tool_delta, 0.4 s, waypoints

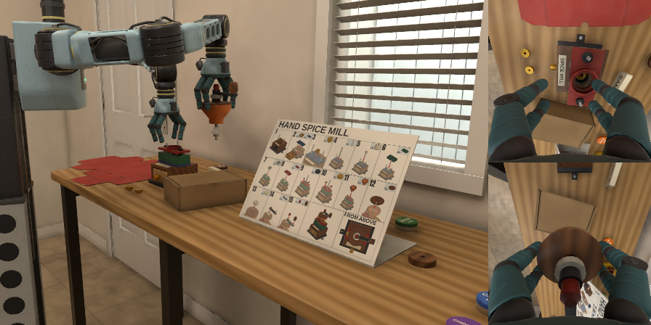R -82 104 1290, 0 100 0, 74 0 67, 76, tips 19 -45 131, 19 47 131, -19 47 131, -19 -45 131. L -262 233 1481, 1 100 0, 69 -1 72, 61, tips 19 39 131, 19 -39 131, -19 -38 131, -19 38 131. Base. Camera 406, 0 21 98, 100 -1 0

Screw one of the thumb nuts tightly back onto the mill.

R499500499500500500485t499528497i506457491m506458491r505540491 L479377618498492440501t500499500i500500500m500500500r500501500 B500500500
